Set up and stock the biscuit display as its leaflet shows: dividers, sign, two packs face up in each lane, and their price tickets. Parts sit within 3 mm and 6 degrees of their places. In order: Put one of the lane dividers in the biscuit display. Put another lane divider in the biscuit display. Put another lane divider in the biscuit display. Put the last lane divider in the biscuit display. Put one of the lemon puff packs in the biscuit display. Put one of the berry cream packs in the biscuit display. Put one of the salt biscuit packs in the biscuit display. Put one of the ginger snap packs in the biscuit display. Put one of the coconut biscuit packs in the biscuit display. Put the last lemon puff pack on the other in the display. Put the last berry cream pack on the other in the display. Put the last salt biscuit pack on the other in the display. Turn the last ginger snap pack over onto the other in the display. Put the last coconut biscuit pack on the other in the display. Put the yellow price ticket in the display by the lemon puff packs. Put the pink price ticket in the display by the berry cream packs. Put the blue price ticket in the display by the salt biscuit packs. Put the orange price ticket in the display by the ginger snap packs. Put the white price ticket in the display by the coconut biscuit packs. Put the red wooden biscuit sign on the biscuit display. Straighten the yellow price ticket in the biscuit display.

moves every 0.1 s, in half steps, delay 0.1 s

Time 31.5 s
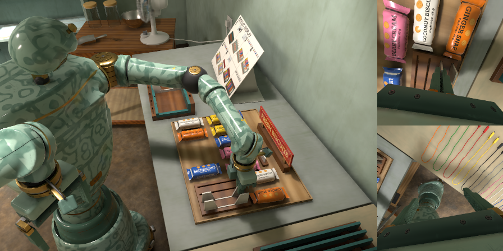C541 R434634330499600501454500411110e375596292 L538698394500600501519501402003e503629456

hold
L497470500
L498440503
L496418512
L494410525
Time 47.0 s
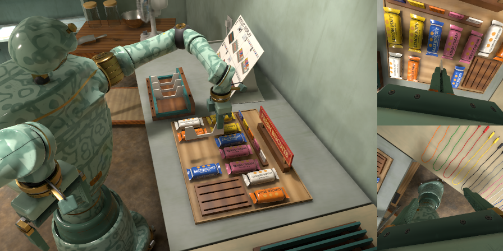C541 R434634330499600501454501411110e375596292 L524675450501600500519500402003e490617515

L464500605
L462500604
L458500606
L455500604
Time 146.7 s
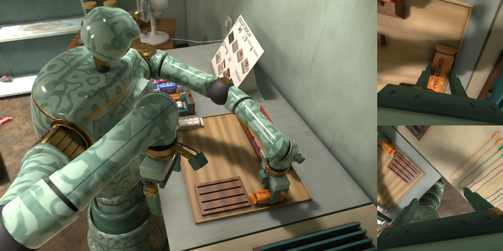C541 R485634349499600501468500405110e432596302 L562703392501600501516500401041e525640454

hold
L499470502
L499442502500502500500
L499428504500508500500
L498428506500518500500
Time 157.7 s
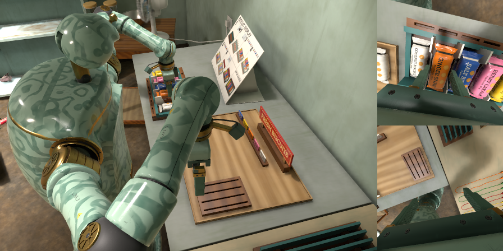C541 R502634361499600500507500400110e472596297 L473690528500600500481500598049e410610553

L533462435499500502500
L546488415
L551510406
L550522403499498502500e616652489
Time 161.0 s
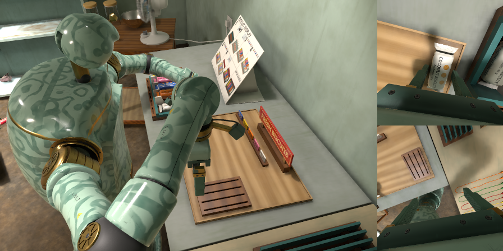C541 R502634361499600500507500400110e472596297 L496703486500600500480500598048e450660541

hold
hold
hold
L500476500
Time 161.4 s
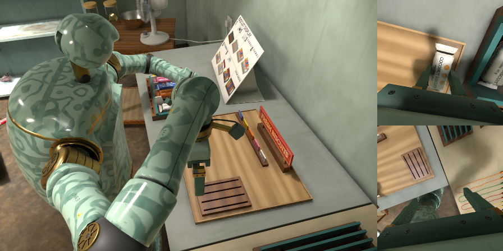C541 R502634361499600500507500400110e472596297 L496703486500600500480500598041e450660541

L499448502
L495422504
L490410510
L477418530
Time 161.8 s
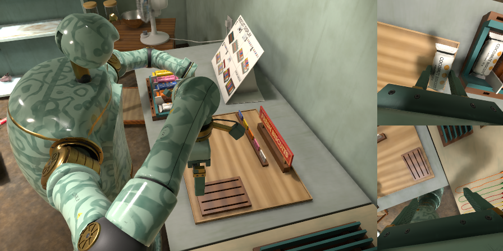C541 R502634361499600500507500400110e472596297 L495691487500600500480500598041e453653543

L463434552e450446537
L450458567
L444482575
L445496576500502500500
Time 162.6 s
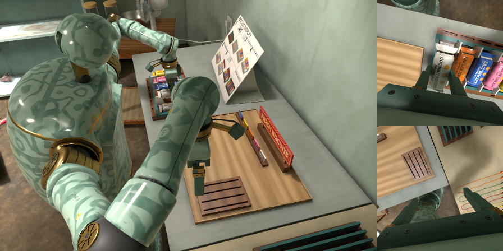C541 R502634361499600500507500400110e472596297 L477680512500600500481500598041e420622555

L495502506
hold
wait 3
L498500499
hold
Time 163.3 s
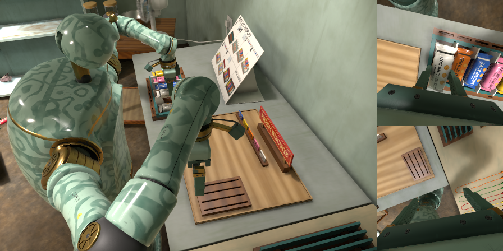C541 R502634361499600500507500400110e472596297 L476681514500600500481500598041e417618555

hold
hold
L501510498
L501522498
L501532498
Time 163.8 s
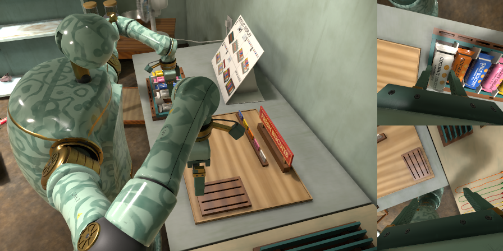C541 R502634361499600500507500400110e472596297 L476683513500600500481500598041e417619555

L500540500
L500536500
L498526499
L498516499
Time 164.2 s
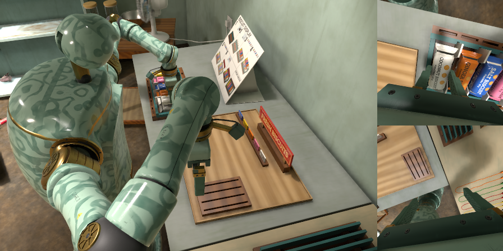C541 R502634361499600500507500400110e472596297 L477691514500600500481500598041e419621555

L498510499
L500504500
hold
hold
L500500500501500498508
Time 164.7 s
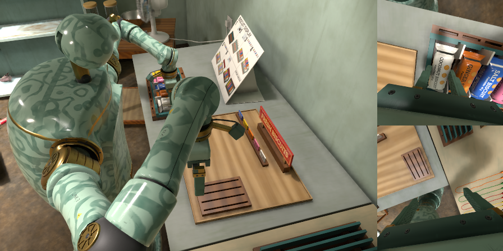C541 R502634361499600500507500400110e472596297 L476693513500600500481500598041e419622555

hold
hold
hold
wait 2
L500484500
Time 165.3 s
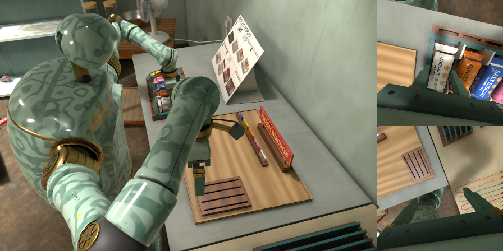C541 R502634361499600500507500400110e472596297 L477693513500600500481500598049e419622555

L500456500
L509442494499494502500
L531446486499482502500
L550466480499472502500
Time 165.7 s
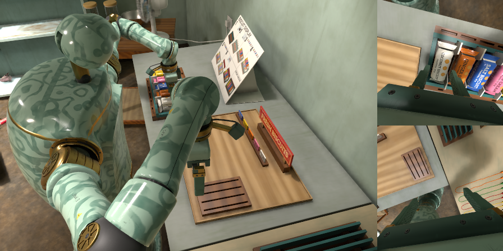C541 R502634361499600500507500400110e472596297 L478684513500600500477500597049e419621555

L561484476499466502500
L565496473500462500500
L566504472500462500500
L564506471500462500500
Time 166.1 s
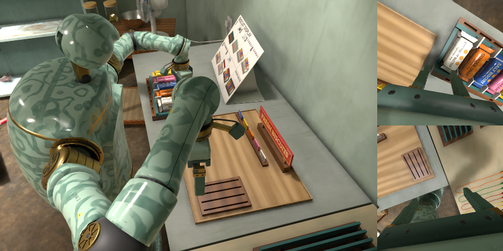C541 R502634361499600500507500400110e472596297 L492680507500600499453501588049e434638553

L564506471500462500500
L564506471498462499500
L564506471498462499500
L565506473500462497500
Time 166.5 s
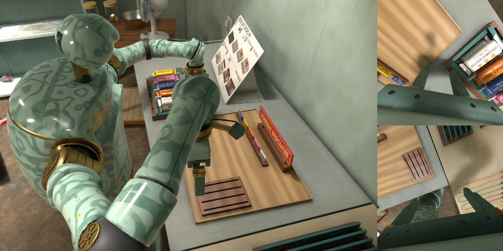C541 R502634361499600500507500400110e472596297 L506682501500600498430501571049e450645547

L565506473500462497500
L563506472498462499500
L563506472498462499500
L565508473500462497500
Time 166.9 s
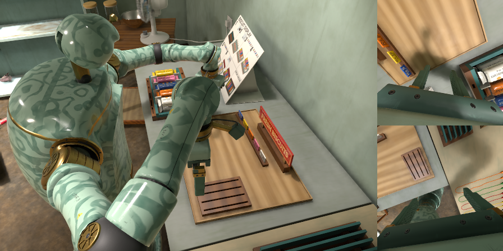C541 R502634361499600500507500400110e472596297 L520683495501600498413502549049e463647540

L566508472501462498500
L566506472501462498500
L565506473500462497500
L565508473500462497500
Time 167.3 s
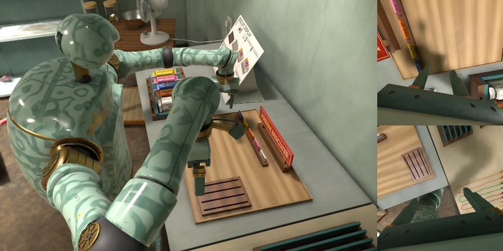C541 R502634361499600500507500400110e472596297 L535685489502600500402502522049e474647531

L565508473500462497500
L562512474500462497500
L563516472500462497500
L555522476500470497500
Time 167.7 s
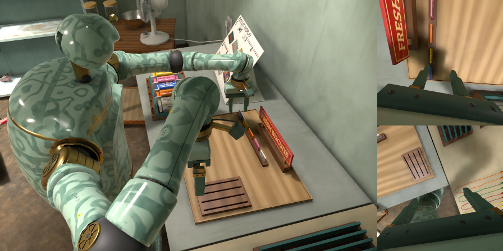C541 R502634361499600500507500400110e472596297 L548687484503600500400503493049e484647520

L542528484500482497500
L526524492500490497500
L510512497
hold
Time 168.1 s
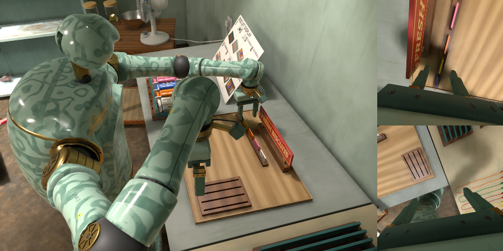C541 R502634361499600500507500400110e472596297 L556692480503600500402503480049e489648510

hold
L500500500
L497504500501500498465
L493510500504500498500
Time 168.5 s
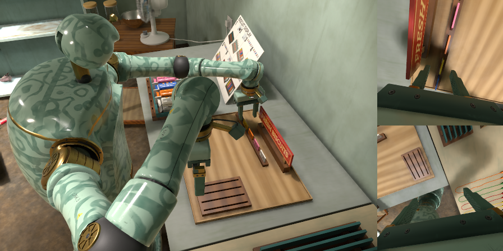C541 R502634361499600500507500400110e472596297 L556692480504600501402504480049e489648510

L490518500
L494526501
L499528502
L498526499
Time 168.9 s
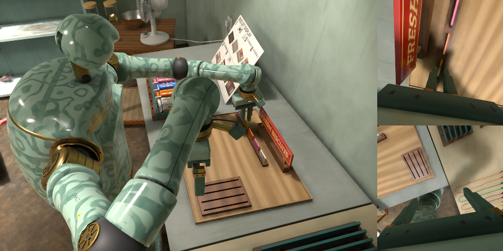C541 R502634361499600500507500400110e472596297 L555697481505600502402505480014e488650511

L498520499e495518494
L500514500
L500508500
L500502500
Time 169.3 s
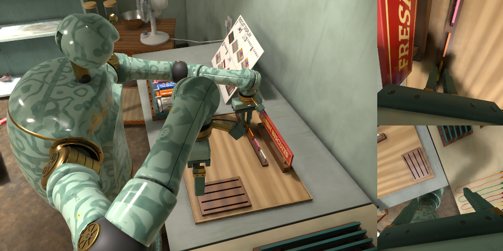C541 R502634361499600500507500400110e472596297 L555701480504600502402505480014e487654510

hold
hold
L498498499500500500486
hold
hold
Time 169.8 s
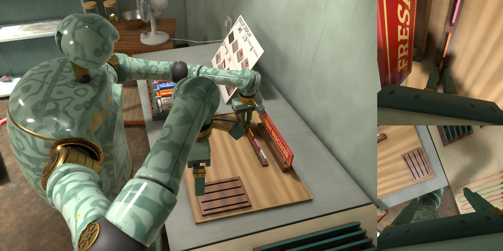C541 R502634361499600500507500400110e472596297 L555702480504600502402505480003e487654510

hold
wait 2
L499468502
L498436503
L487414508
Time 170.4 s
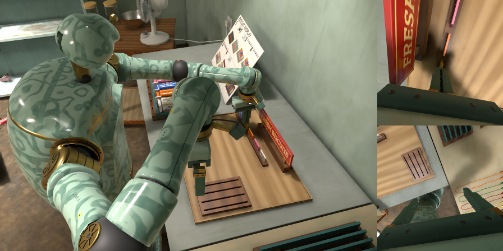C541 R502634361499600500507500400110e472596297 L555697480505600502402505481003e488653510

L473406520502500501500
L450426540503502502500
L427454558505500504500
L415476567504500505500
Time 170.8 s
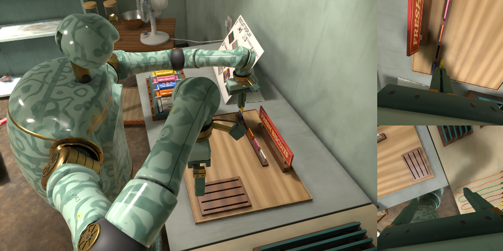C541 R502634361499600500507501400110e472596297 L547680487505600504402506481003e486643519

L409492569
L407500571504500505500
L409502572
L408500573504500505500
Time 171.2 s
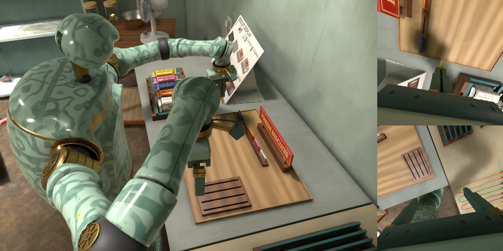C541 R502634361499600500507501400110e472596297 L528678501504600507402505481003e471640536

L406500572504500505500
L407502571
L407502571502500504500
L409500572505500504500
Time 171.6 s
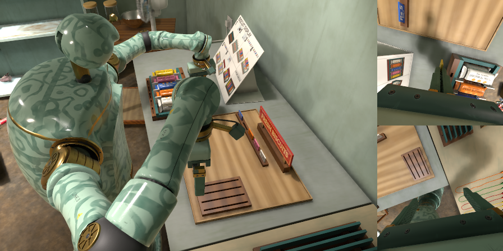C541 R502634361499600500507501400110e472596297 L509678517502600508402504481003e450637549

L410500570505500504500
L409500572505500504500
L409500572
L409500572503500502500
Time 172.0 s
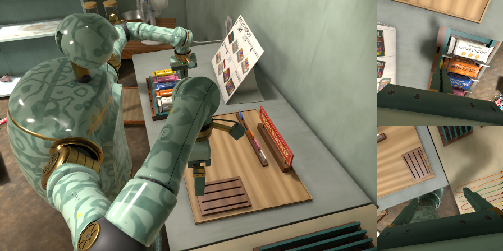C541 R502634361499600500507501400110e472596297 L489678532500599512402503481003e426627555

L410498570503500502500
L412498571503500502500
L412498571503500502500
L409498572505500504500e410470463
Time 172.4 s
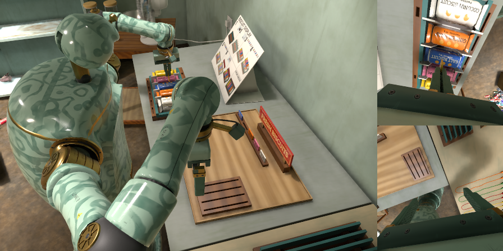C541 R502634361499600500507500400110e472596297 L470678547499599513402501481003e402614552

L411500569
L414502568504498501500
L422504564506498502500
L440510547
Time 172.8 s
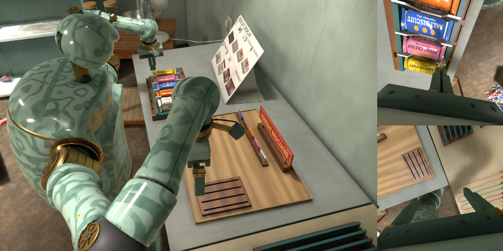C541 R502634361499600500507500400110e472596297 L450679562498599516402501481003e384608543

L460512530e474510485
L481508516
L494502505
hold
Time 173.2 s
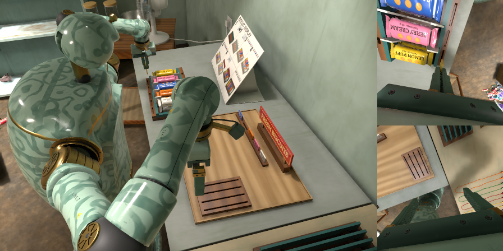C541 R502634361499600500507500400110e472596297 L443681568497599517402500481003e377609539

hold
hold
L500516497
L498534496
L498546499
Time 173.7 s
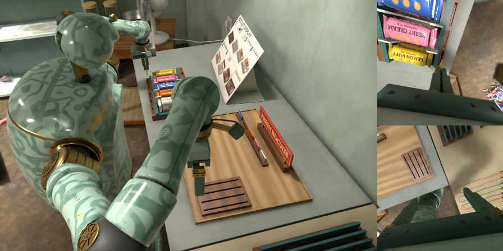C541 R502634361499600500507500400110e472596297 L443683568497598517402500481003e378610539

L498548499
L498538499
L498524499e504514505
L500512500
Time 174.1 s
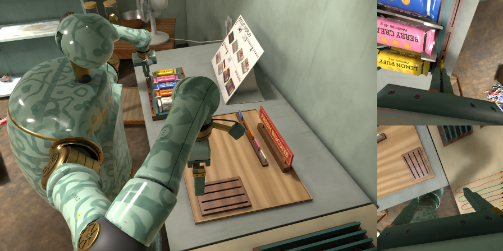C541 R502634361499600500507500400110e472596297 L443693567497599517402500481003e379612541

hold
L500500500499500502500
hold
hold
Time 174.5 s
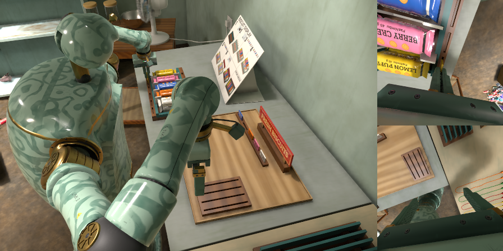C541 R502634361499600500507500400110e472596297 L443694567496599516402499481003e379613542

hold
L498504499
L500508497
L500510497
L498510499
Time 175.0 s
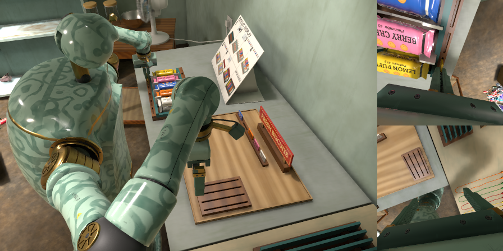C541 R502634361499600500507500400110e472596297 L443695567496599516402499481003e380613542

L500510500
L501508498
L501506496498500499500
L501506496492500497500
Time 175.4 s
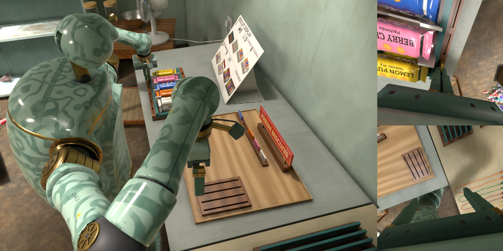C541 R502634361499600500507500400110e472596297 L443697567496599516402499481003e380614542

L501504498485500496500
L500506500482500497500
L500508500485500496500
L500510500488500496500
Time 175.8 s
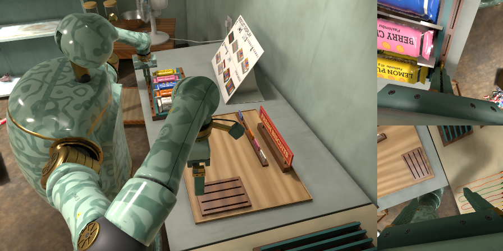C541 R502634361499600500507500400110e472596297 L443698567498600508402499481003e381615543

L500508503490500497500
L500508503493500500500
hold
hold
